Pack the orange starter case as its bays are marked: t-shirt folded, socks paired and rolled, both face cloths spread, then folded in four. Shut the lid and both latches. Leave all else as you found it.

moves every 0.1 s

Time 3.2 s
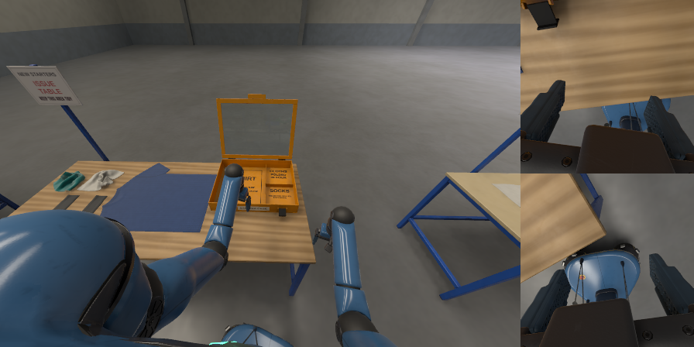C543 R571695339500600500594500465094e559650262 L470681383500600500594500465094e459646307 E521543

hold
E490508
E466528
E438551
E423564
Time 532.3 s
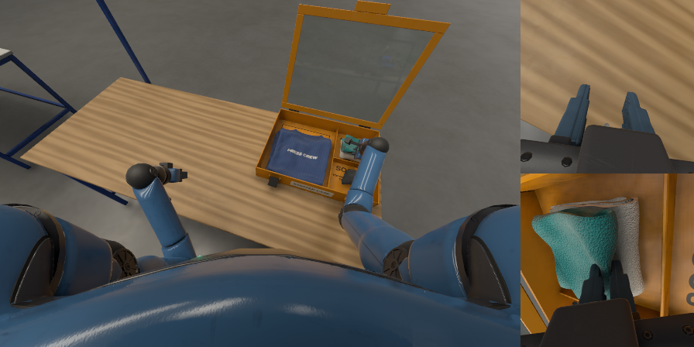C560 R622684389517584552474554420011e574640288 L413660340500586550600500501041e442653250 E500560

R500499499
R500499499500500500519
R500499499
R500499499500500500505
R500498499
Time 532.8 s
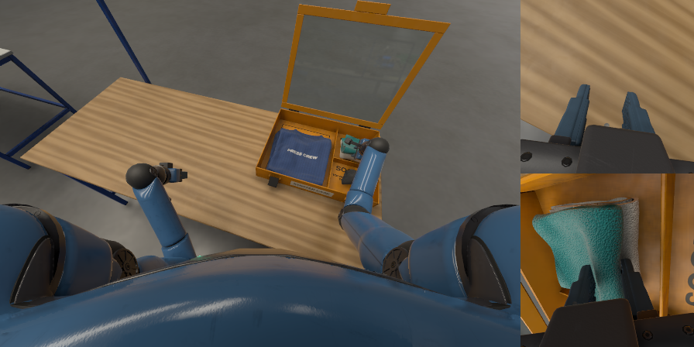C560 R622684388517584552474555421033e574641287 L413660340500586550600500501041e442653250 E500560

hold
R499498499
R499498498
R499497497
R499496497500500500503
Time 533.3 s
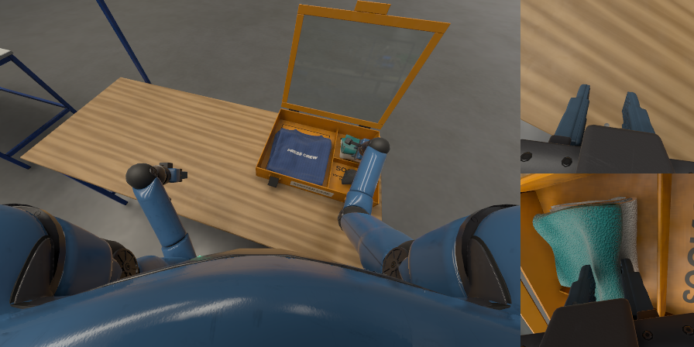C560 R622683387517584552474555421033e573641287 L413660340500586550600500501041e442653250 E500560

R498494496
R498493494
R498492493
R498491492
R497489493
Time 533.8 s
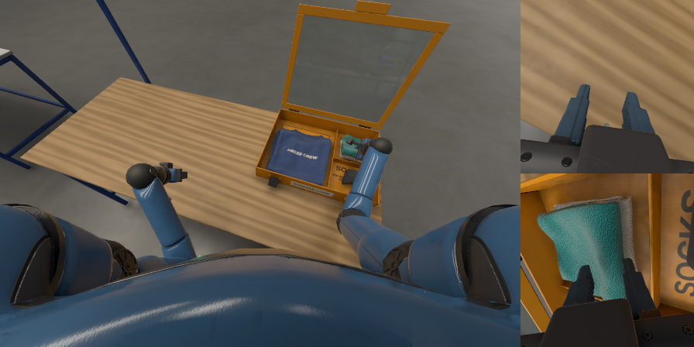C560 R620679384517584552474555421036e572643284 L413660340500586550600500501041e442653250 E500560

R497487493
R496485493
R495483492
R494482492
R493481493
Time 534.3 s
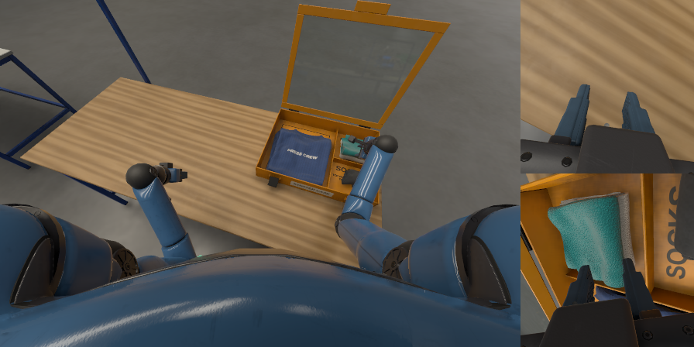C560 R618671380517584552474555421036e571644282 L413660340500586550600500501041e442653250 E500560

R492481493
R490482494
R487482495501500500500
R485481495
R482481495502500499500
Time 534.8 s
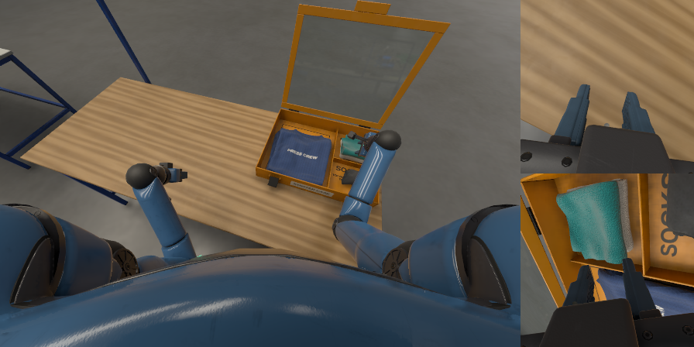C560 R612660376517583553474556421036e569645280 L413660340500586550600500501041e442653250 E500560

R482482497
R489489498
hold
hold
hold
